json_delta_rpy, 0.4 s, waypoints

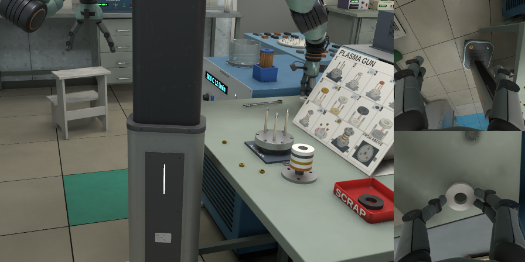R 431 -512 35, 0 0 -100, 100 2 0, 50, tips 0 -32 145, 12 35 146, -12 35 146. L 276 290 225, 0 0 -100, 0 -100 0, 126, tips 0 75 145, 12 -74 147, -12 -74 147. Base. Camera -1274 -74 554, 93 -1 -37, 1 -100 4

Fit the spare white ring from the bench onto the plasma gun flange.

{"right": {"position": {"x": 5.6, "y": 16.0, "z": 97.3}, "rotation": {"roll": 0.1, "pitch": 0.1, "yaw": 0.0}, "grip": 0.28, "thumb": {"thumb_x": 0.0, "thumb_y": 21.4, "thumb_z": -6.2}, "index": {"index_x": 0.0, "index_y": -17.7, "index_z": -3.9}, "middle": {"middle_x": 0.0, "middle_y": -18.7, "middle_z": -3.9}}, "left": {"position": {"x": -0.2, "y": -0.2, "z": 0.0}}}
